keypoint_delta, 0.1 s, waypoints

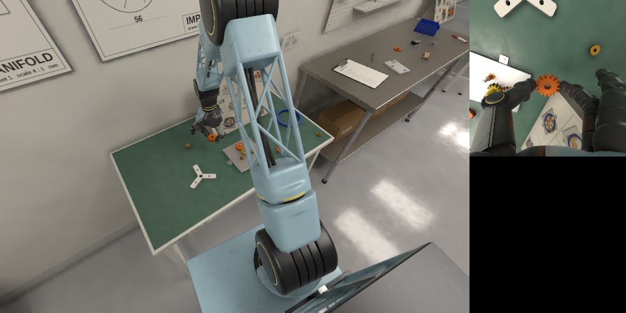R -112 768 713, -1 100 1, -83 -1 56, 43, tips 0 -34 176, 30 97 175, 0 32 178, -30 97 175. Camera 868, 0 79 61, 100 0 0

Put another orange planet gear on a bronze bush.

R525493488489500507513501488t500508498i500497501m500488497r500498501
